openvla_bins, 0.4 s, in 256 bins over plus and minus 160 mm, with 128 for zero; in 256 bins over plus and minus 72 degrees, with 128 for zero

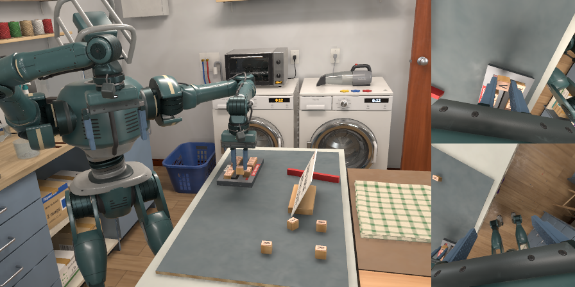R -229 -10 932, 7 94 33, -90 20 -38, 110. L 82 76 1334, 5 94 33, -98 -2 21, 25. Base. Camera 1456, -7 -94 -33

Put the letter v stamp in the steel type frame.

128 128 128 128 128 128 255 137 126 140 128 133 130 44 128 128 128
